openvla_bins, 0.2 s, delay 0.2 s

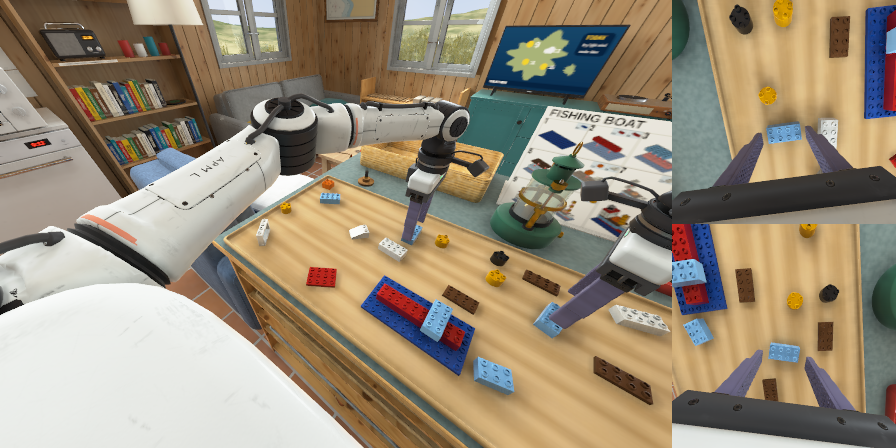R 410 140 390, 0 75 66, 82 -38 43, 78. L 205 5 586, 0 76 65, -59 53 -61, 77. Base. Camera 431, 0 -76 -65

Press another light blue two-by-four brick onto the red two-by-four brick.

128 128 128 128 128 128 155 128 131 130 128 128 128 154 128 128 128
